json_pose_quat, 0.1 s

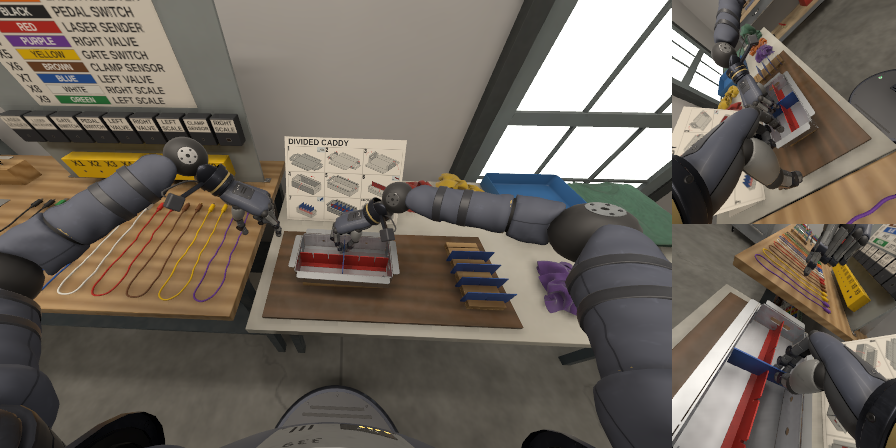R 521 -9 865, -4 7 -100, 13 99 7, 0, tips 15 41 125, 24 52 125, 6 54 125, -10 43 56, -22 42 51. L 489 202 966, 0 0 -100, 4 100 0, 47, tips 15 -4 124, 15 -89 125, 7 -44 75, -10 -40 66, -21 -39 60. Base. Camera 130 3 1393, 68 2 -74, 3 -100 0
{"right": {"position": [0.521, -0.009, 0.865], "rotation": [0.024, -0.066, -0.997, -0.034], "gripper": 0.000, "thumb": [0.015, 0.041, 0.125], "index": [0.024, 0.052, 0.125], "middle": [0.006, 0.054, 0.125], "ring": [-0.010, 0.043, 0.056], "little": [-0.022, 0.042, 0.051]}, "left": {"position": [0.489, 0.202, 0.966], "rotation": [0.000, -0.019, -1.000, -0.002], "gripper": 0.047, "thumb": [0.015, -0.004, 0.124], "index": [0.015, -0.089, 0.125], "middle": [0.007, -0.044, 0.075], "ring": [-0.010, -0.040, 0.066], "little": [-0.021, -0.039, 0.060]}, "base": [0.000, 0.000, 0.000]}

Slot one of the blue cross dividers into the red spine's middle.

{"right": {"position": [0.521, -0.009, 0.859], "thumb": [0.018, 0.053, 0.121], "index": [0.022, 0.046, 0.123], "middle": [0.006, 0.049, 0.123]}, "left": {"position": [0.489, 0.202, 0.965], "little": [-0.021, -0.039, 0.059]}}
